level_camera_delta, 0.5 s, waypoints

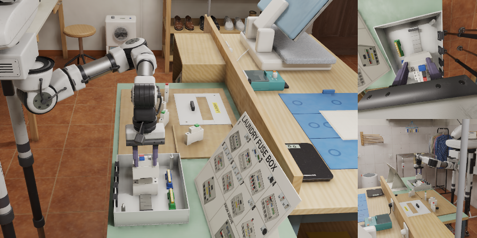R -72 728 999, 1 100 0, -99 1 -13, 44. Base. Camera 881, 2 50 87, 100 -4 0

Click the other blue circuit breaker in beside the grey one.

R499569498500504500490 B500500500
